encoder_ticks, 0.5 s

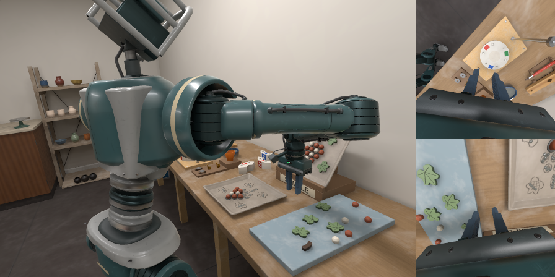R joints 84 50 -106 100 -97 70 69, 454 -241 90, 0 1 -100, 30 95 1, 29. L joints 88 43 -84 40 86 -92 97, 591 460 222, 1 -1 -100, 99 17 1, 30. Torso joints 430. Base. Camera -326 -569 528, 70 66 -27, 66 -75 -8
3007,2615,845,3183,945,2849,2834,29,3053,2535,1092,2501,3026,1003,3149,30,430,0,0,2048

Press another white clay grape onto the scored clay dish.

3001,2786,839,3103,983,2822,2911,29,3052,2535,1092,2502,3025,1004,3149,30,431,0,0,2048
